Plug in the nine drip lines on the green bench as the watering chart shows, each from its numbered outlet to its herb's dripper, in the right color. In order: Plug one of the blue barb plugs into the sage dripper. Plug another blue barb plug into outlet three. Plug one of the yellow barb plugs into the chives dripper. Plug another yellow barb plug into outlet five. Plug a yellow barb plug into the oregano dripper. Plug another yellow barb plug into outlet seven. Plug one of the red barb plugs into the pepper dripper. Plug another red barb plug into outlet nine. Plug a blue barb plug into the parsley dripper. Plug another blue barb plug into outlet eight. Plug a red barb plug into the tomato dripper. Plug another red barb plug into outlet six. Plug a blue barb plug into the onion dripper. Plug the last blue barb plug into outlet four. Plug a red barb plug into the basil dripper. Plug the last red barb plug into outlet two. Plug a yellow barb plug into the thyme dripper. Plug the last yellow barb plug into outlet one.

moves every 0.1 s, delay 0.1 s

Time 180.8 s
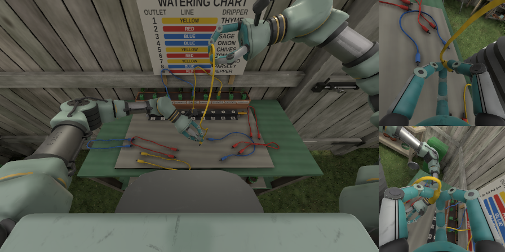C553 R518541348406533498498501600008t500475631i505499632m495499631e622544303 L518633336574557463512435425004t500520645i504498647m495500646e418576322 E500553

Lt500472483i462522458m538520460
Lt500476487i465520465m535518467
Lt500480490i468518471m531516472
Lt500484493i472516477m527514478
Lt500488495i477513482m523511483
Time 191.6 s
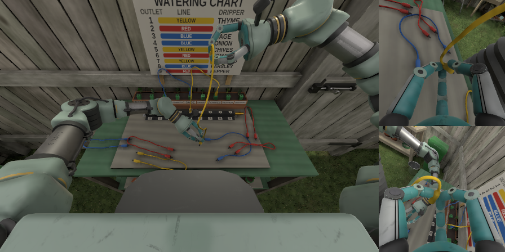C553 R519541348406533498498501600008t500475631i505499632m495499631e623544303 L520633335574556463512435425005t500521645i505498647m495498647e419576322 E500553

B500442500
B499440500
B499442500
B499446500
B500454500
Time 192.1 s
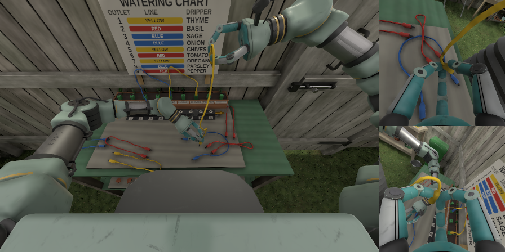C553 R518541348405533498498501600008t500475631i505499632m495499631e618544303 L518634336573557463512435425005t500521645i505498647m495498647e415576322 E500553

B499464500
B499477499
B500490499
hold
hold
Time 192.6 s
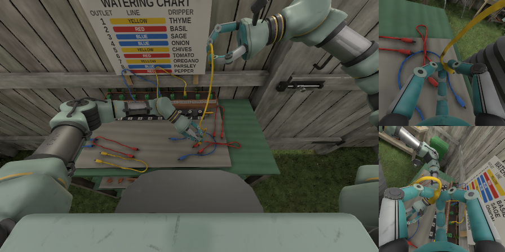C553 R517541348405532498498501600008t500475631i505499632m495499631e620544304 L517633336573557463512435425005t500521645i505498647m495498647e416576322 E500553

hold
hold
hold
hold
hold
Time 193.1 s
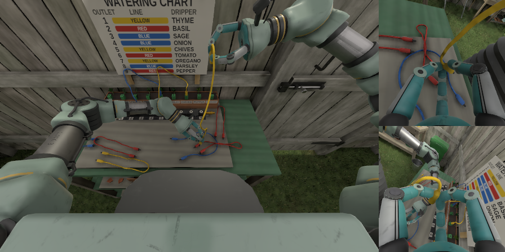C553 R519541348406533498498501600008t500475631i505499632m495499631e622544303 L519633336574557463512435425005t500521645i505498647m495498647e418576322 E500553

hold
hold
hold
hold
hold
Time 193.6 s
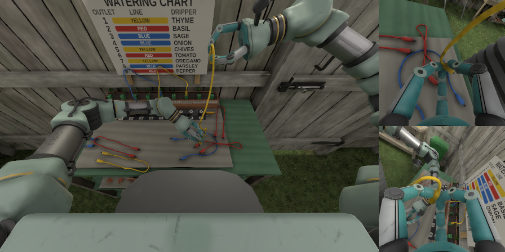C553 R518541348406533498498501600008t500475631i505499632m495499631e623544303 L519633336574557463512435425005t500521645i505498647m495498647e419576322 E500553

hold
hold
hold
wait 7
R501507502498501500500 L497490502505496494500
R503517505497503500500 L494483506510491488500
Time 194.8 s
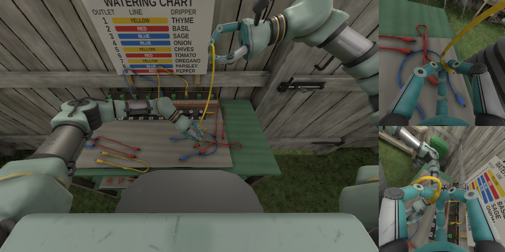C553 R518541348406533498498501600008t500475631i505499632m495499631e622544303 L519633336574557463512435425005t500521645i505498647m495498647e419576322 E500553

R505527510496506501500 L488478512517483481500
R507532513496508503500 L484478518521476477500t500475486i465519466m534519467
R509537516496511505500 L480481524524470477500t500472484i462521461m537520462
R511540520496514506500 L478484528524466479500t500469481i460522455m540522456
R513541523498517508500 L478487529522465483500t500467479i459523452m541522453
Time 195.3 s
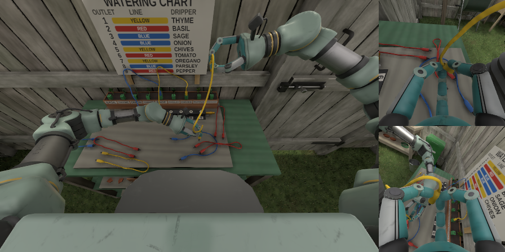C553 R521550352405530503505506600008t500475631i505499632m495499631e625550302 L516627342590544490516448416005t500521645i505498647m495498647e404582313 E500553

R515540527499520509500 L480489528519466487500
R516539529501522509500 L483490527517467491500e491484501
R517537530502524509500 L484491527516468494500e500478511
R518535531503525508500 L482494529515466498500
R518532532504526508500 L480497532514464501500
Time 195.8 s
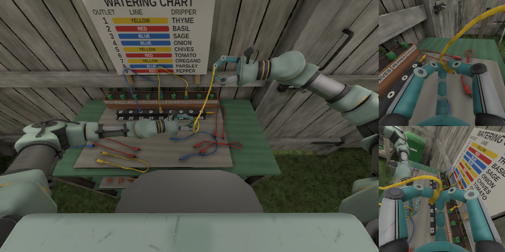C553 R526565364406520527529509595008t500475631i505499632m495499631e629562296 L509623354589524539546464419005t500521645i505498647m495498647e396583307 E500553

R516527530504524506500 L478499536513460505500
R514523528504523505500 L477501540512457509500
R513518526504521503500 L478504542509455514500i459523453
R512516524504519502500 L478506544506455519500
R512513522504517502500 L480509544502456523500
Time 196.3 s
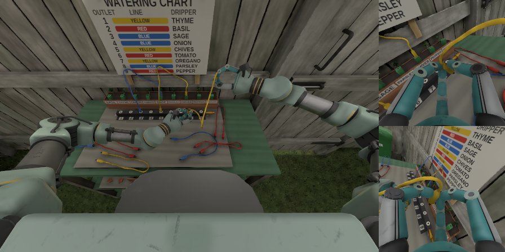C553 R533577377418511556556508582008t500475631i505499632m495499631e630567293 L501622370557518581582479447005t500521645i505498647m495498647e403585311 E500553

R512512522504517501500e493485512 L482513543499458525500
R514512527505519500500e489487516 L485518540496465523500
R516512533505522499500 L488522536495473518500
R517512535505521499500 L490523528496483512500
R516510534504519498500t500509495i481493482m519492482 L491521521
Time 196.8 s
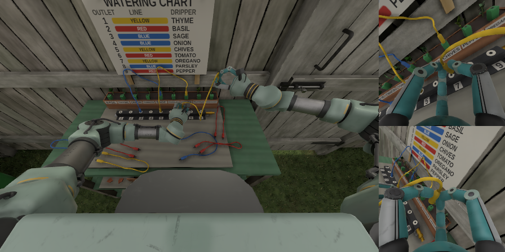C553 R538582387433506574574505567008t500475631i505499632m495499631e628560297 L492628387505526596600507493005t500521645i505498647m495498647e423594316 E500553

R514507530503514498500t500511493i479491479m521491479 L493516513
R512503525502510499500t500511494 L494511508
R508501517
hold
R501499503
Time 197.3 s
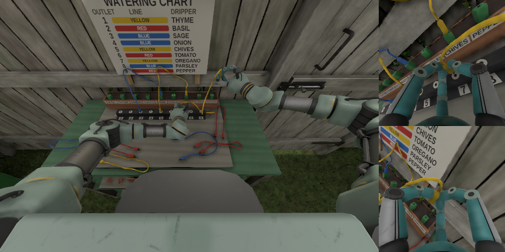C553 R545585399448504585585502552007t500475631i505499632m495499631e624560302 L490635393495528596599513501005t500521645i505498647m495498647e429596317 E500553

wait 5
R498498499
hold
hold
L499502497501501501500
L499505496502501501500
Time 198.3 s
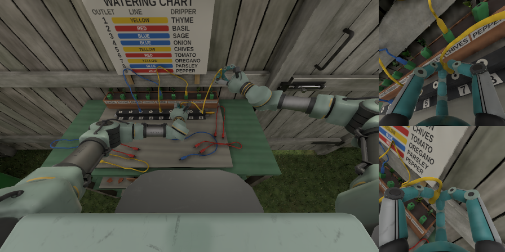C553 R545585400448503586586502552007t500475631i505499632m495499631e623561302 L490635393495528596599513501005t500521645i505498647m495498647e429596317 E500553

L498507497503501501500
R498498498 L498507499502501501500
L498506500
L499505500
hold
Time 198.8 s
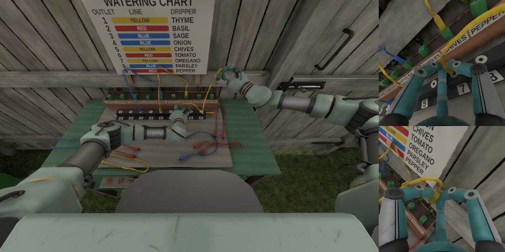C553 R545585400448503586586502552007t500475631i505499632m495499631e623560302 L490638393496526597599514500005t500521645i505498647m495498647e429597316 E500553

L499502499
Lt500468480
hold
hold
L499503499
R499498499 L499505499
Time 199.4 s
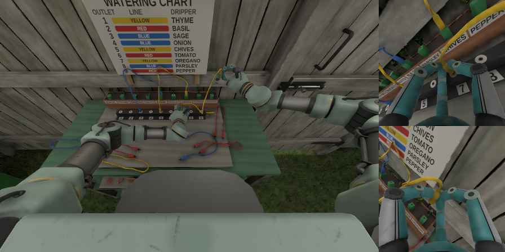C553 R545585400448503586586502552007t500475631i505499632m495499631e623561303 L490638393496526597599514500005t500521645i505498647m496498647e429597316 E500553

L499506499
hold
hold
hold
L498501499
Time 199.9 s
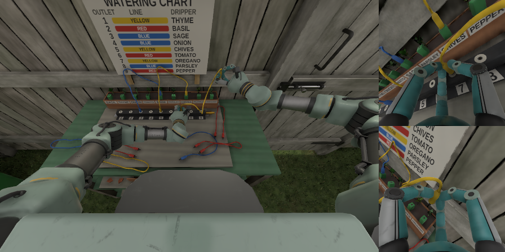C553 R545585400448503586586502552007t500475631i505499632m495499631e623560303 L490639393496525597599514500005t500521645i505498647m496498646e430598316 E500553

L498499499
hold
hold
hold
Lt500485492i470516473m529516474
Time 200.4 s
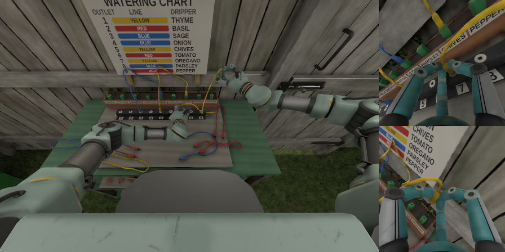C553 R545585400448503586586502552007t500475631i505499632m495499631e623560303 L490639393496526597599514500005t500521645i505498647m496498647e430598316 E500553

Lt500519500i502498500m499499499
Lt500519499
Lt500519498
Lt500507500
Lt500497502
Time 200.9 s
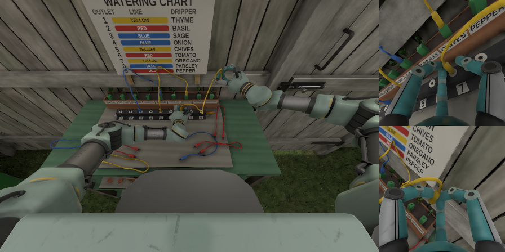C553 R545585400448503586586502552007t500475631i505499632m495499631e623560302 L490639393496526596599514500021t500541644i508497647m494497646e430598316 E500553

Lt500493502
Lt500494502
hold
hold
hold
hold
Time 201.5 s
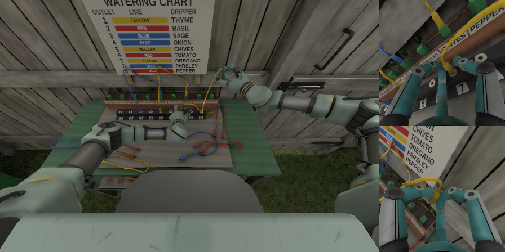C553 R545585400448503586586502552007t500475631i505499632m495499631e623560302 L490639393496526597599514500017t500534646i508497647m494497646e429598316 E500553

L499498498496498498500
L498498498490496496500
L498496499480491493500
L498495499471487490500
L500494499464483487500
L501495499460482486500
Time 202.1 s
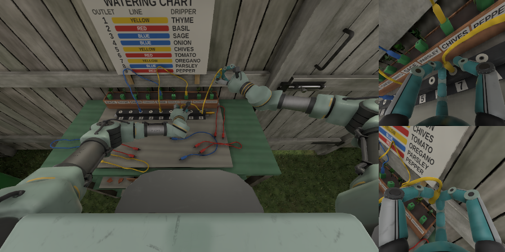C553 R545585400448503586586502552007t500475631i505499632m495499631e623560302 L489639393491541591599509506017t500534646i508497647m494497646e430596317 E500553

L502495500459481485500
L503495500460482486500
L504495500466485487500
L504495499473488490500
L503496498482493493500
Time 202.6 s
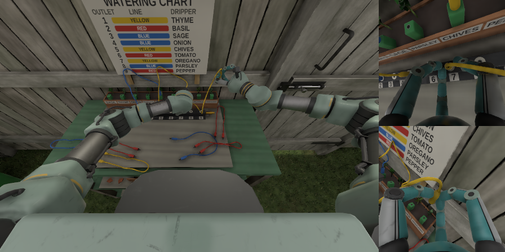C553 R545585400448503586586502551007t500475631i505499632m495499631e623560302 L489639393484581556596500527017t500534646i508497647m494497646e438587323 E500553

hold
L500498498
hold
hold
hold
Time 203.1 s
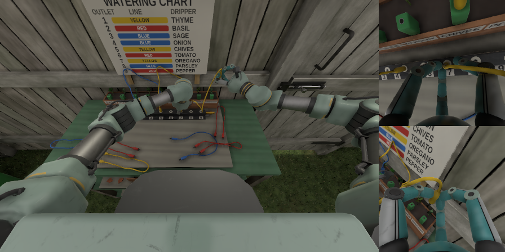C553 R545585400448503586586502552007t500475631i505499632m495499631e623560302 L490639392486590541594500533017t500534646i508497647m494497646e442584325 E500553

L500498499t500496500i494502499m503501500
Lt500495500m504501500
L500498499t500495500i494503499
Lt500495500i497501499m505502500
Lt500495500m506503499
Lt500495500m502500499
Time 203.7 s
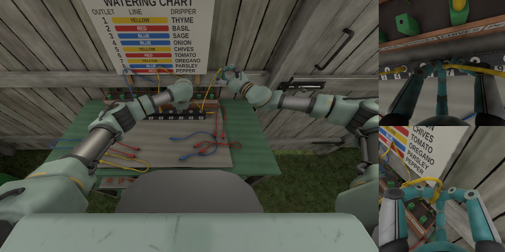C553 R545585400448503586586502552007t500475631i505499632m495499631e623560302 L490639393486590541594500533012t500529646i507497649m494497648e443584325 E500553

Lt500495500
Lt500495500i496501498
Lt500498500
Lt500487494i479512485m520511486
Lt500474485i464520467m535520468
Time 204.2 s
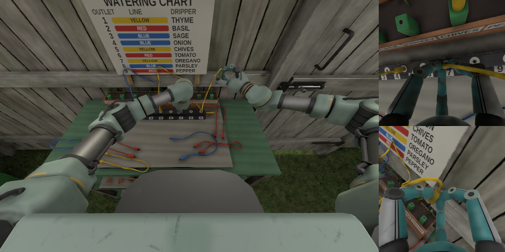C553 R545585400448503586586502552007t500475631i505499632m495499631e623560302 L491639393486590541594500533009t500523647i507496649m494497648e443584325 E500553

Lt500465476i457525449m543524451
Lt500466478i457524451
Li458524451
Lt500468479
hold
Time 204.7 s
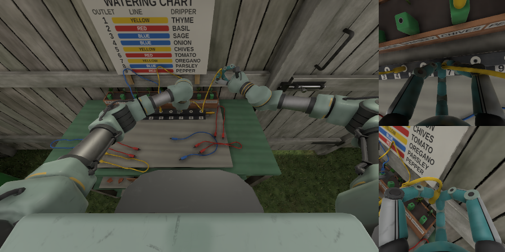C553 R545585400448503586586502552007t500475631i505499632m495499631e623560302 L490639392486590541594500533004t500519645i505497648m496498647e443584325 E500553

Lm541524452
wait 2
L500500499
L499502499
L499505499
L499509499
L499512499
L499514499
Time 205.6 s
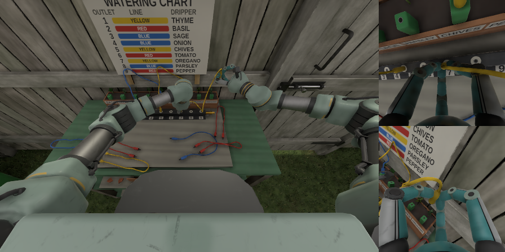C553 R545585400448503586586502552007t500475631i505499632m495499631e623560303 L490640393486590541594500533004t500518644i505497648m496497647e443584325 E500553

L500515498
L500516498
Lt500470481i457525450
L499515499
hold
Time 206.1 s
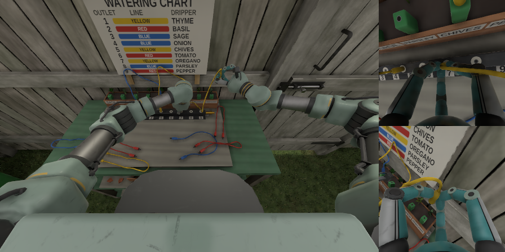C552 R545584401448503586586502552007t500475631i505499632m495499631e623561304 L490640394486589543594499533004t500517643i507496648m497496647e443585326 E500553

L499514500
hold
L500514499
L499513499
L499512499
L499508499
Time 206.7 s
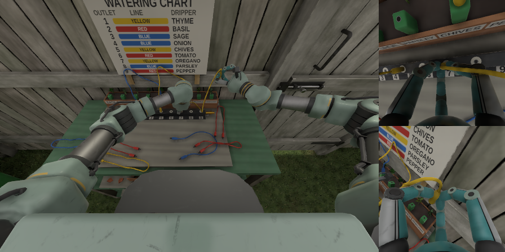C552 R545584401448503586586502552007t500475631i505499632m495499631e623561304 L490640394486589543594499533004t500517643i507496648m498496647e443585326 E500553

L499505499
L499504499
hold
hold
hold
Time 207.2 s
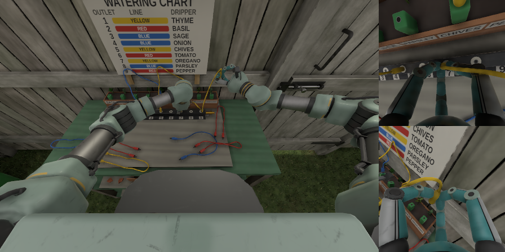C553 R545585401448503586586502552007t500475631i505499632m495499631e623561303 L490640393486590542594500533004t500517643i506496648m497496647e443585325 E500553

hold
hold
L499502499
L499500499
L499499500
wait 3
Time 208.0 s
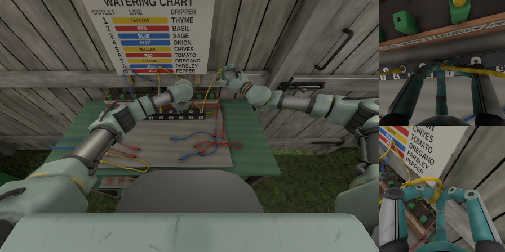C553 R545585400448503586586502552007t500475631i505499632m495499631e623560303 L490640393486590541594500533004t500517643i506496648m497496647e443584325 E500553

Lt500486492i468519470m529518472
Lt500519500i501500499m498500499
Lt500517498i501500498
L499500499t500516497m498499499
Lt500509500
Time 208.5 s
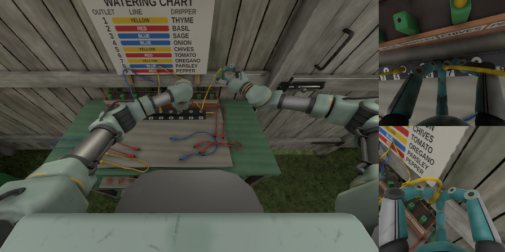C553 R545585400448503586586502552007t500475631i505499632m495499631e623560302 L490640393486590541594500533015t500532642i508497647m494497646e443584325 E500553

Lt500501503
Lt500498505
Lt500496504
hold
hold
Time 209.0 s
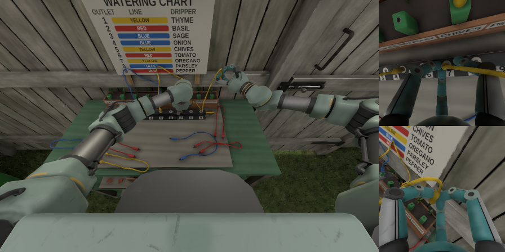C553 R545585400448503586586502552007t500475631i505499632m495499631e623560302 L490640393486590541594500533018t500534646i508496647m494497646e443584325 E500553

hold
hold
L499496498
L499495498
L499494499
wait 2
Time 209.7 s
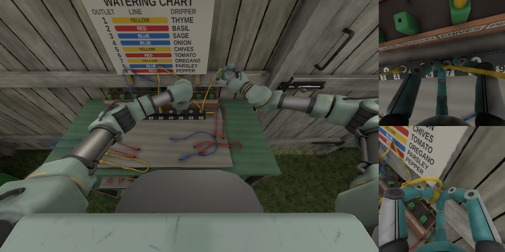C553 R545585400448503586586502552007t500475631i505499632m495499631e623560302 L490640393486590541594500533017t500533647i508496647m494497646e442584325 E500553

hold
hold
hold
hold
hold
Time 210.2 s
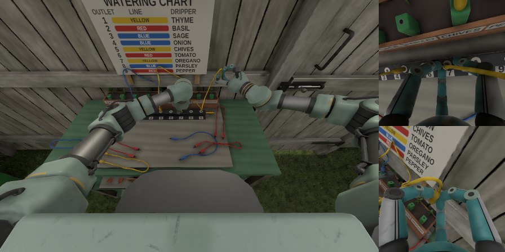C553 R545585400448503586586502552007t500475631i505499632m495499631e623560302 L490639393486590541594500533017t500533647i508496647m494497646e442584325 E500553

hold
Lt500495500i495502500m503501501
hold
Lt500495500i495502500m504502501
Lt500495500i493503499m502501499
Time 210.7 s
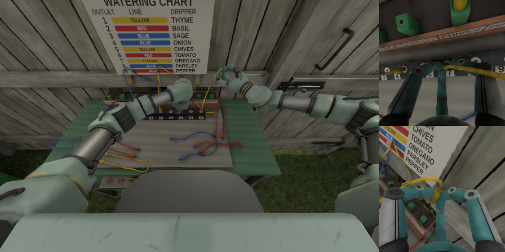C553 R545585400448503586586502552007t500475631i505499632m495499631e623560302 L490639393486590541594500533014t500530647i507497648m494497647e443584325 E500553

Lt500495500i493503498
Lt500495500
Lt500495500i495502498m502500499
L499499498t500493498i487507493m511505494
Lt500479490i470517476m528515478
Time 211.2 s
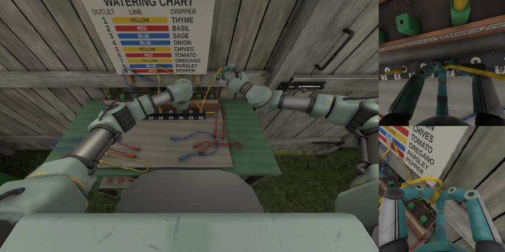C553 R545585400448503586586502552007t500475631i505499632m495499631e623560302 L490639393486590541594500533009t500524647i506498649m493498648e443584325 E500553

Lt500467480i458524456m541522459
Lt500464476i456524447m543523451
Li457524448
hold
Lt500467478
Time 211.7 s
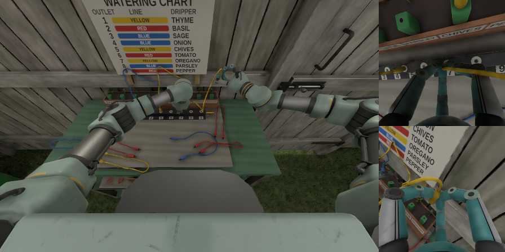C553 R545585400448503586586502552007t500475631i505499632m495499631e623560302 L490639392486590541594500533004t500520645i503497648m494498647e443584325 E500553

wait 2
L500500499
L500502499
L500505498
L500508498
L500512499
L500515499
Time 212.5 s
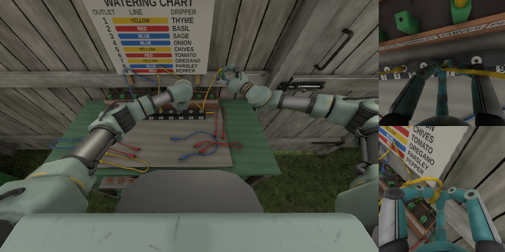C553 R545585400448503586586502552007t500475631i505499632m495499631e623560303 L490640393486590542594500533004t500519645i503497648m494498647e443584325 E500553

L501516498
L501517497
L500517498
L499516499t500470480m542524452
hold
